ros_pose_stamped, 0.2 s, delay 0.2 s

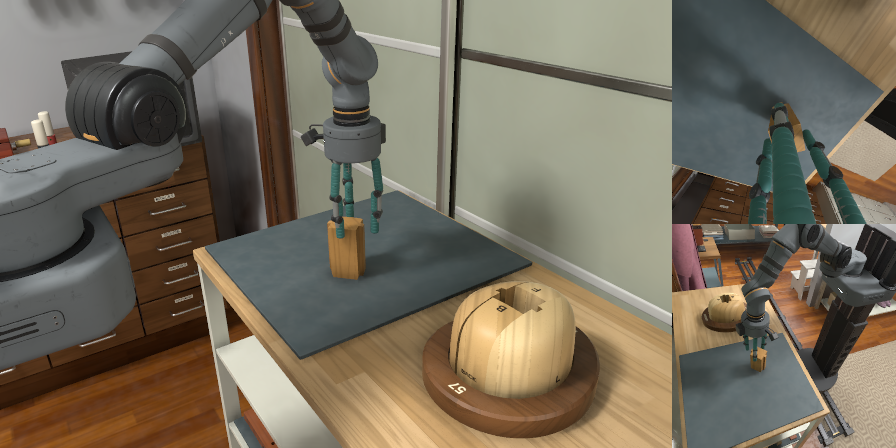R 599 203 120, 0 1 -100, -30 -95 -1, 59. Base. Camera 79 -654 612, 44 78 -44, 86 -51 -5
pose: {position: {x: 0.5992, y: 0.2025, z: 0.1197}, orientation: {x: -0.988, y: 0.153, z: 0.002, w: 0.003}}
gripper: {position: 0.0595}
base: {forward: 0.0000, left: 0.0000, turn_left: 0.000}

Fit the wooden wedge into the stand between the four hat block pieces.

pose: {position: {x: 0.5997, y: 0.2009, z: 0.1545}, orientation: {x: -0.985, y: 0.173, z: 0.002, w: 0.003}}
gripper: {position: 0.0507}
base: {forward: 0.0000, left: 0.0001, turn_left: 0.000}
